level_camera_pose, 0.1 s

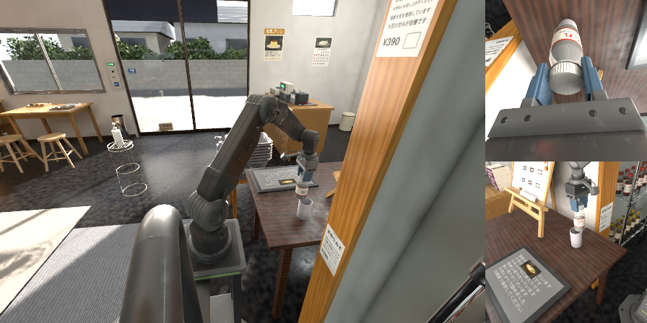R 277 471 734, 0 100 0, -15 0 99, 41. Camera 714, 0 48 88, 100 0 0
R569618433500600500485500599041

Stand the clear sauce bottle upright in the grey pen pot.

R576620434500600500485500599032
